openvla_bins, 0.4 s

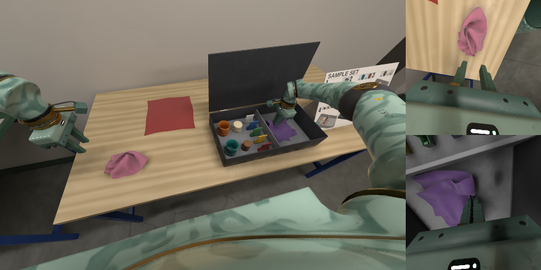R 406 -73 754, 1 60 80, -22 -78 58, 4. L -400 33 448, 0 57 82, 21 80 -56, 30. Base. Head -14 55. Camera 606, 0 -57 -82

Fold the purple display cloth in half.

119 126 130 132 127 129 0 128 128 128 128 128 128 69 128 128 128 128 128
